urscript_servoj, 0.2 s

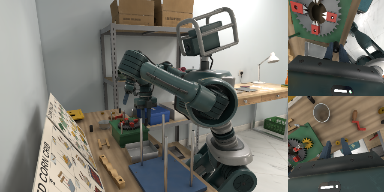R joints 120 62 -112 114 -87 74 36, 469 -269 154, 30 7 -95, 24 -97 0, 32. L joints 118 9 -106 114 -68 70 37, 311 -27 118, 1 0 -100, -86 -50 -1, 19. Torso joints 304. Base. Camera 230 886 455, 9 -97 -22, -100 -9 -2
servoj([2.0924, 1.0889, -1.9581, 1.9824, -1.5101, 1.3002, 0.6314]) # right
rq_move(181) # right
servoj([2.0630, 0.1532, -1.8431, 1.9816, -1.1820, 1.2259, 0.6503]) # left
rq_move(211) # left
set_torso([0.304])
set_base([0.000, 0.000, 0.0000])

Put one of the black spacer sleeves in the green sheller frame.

servoj([2.0879, 1.1112, -2.0149, 1.8424, -1.4656, 1.3087, 0.4545]) # right
servoj([2.0424, 0.1422, -1.8683, 1.9850, -1.2133, 1.2001, 0.6624]) # left
rq_move(255) # left
set_torso([0.303])
set_base([0.000, 0.000, 0.0002])
